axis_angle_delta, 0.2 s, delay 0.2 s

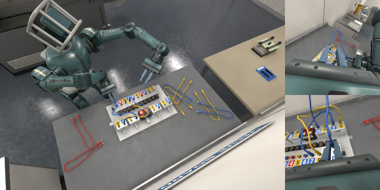R 400 -47 997, 76 -42 -49, -48 -87 -1, 11. L 583 56 1258, -8 -89 -46, -100 9 0, 23. Base. Camera 814 -380 1955, -24 44 -87, 87 50 1

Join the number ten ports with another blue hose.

right position: 0.0 0.0 -2.1; rotation: 0.61 0.00 0.80 0.2; gripper: 0.0
left position: 0.5 0.3 0.3; rotation: -0.72 0.09 -0.69 5.0
base: 0.0 0.0 0.0
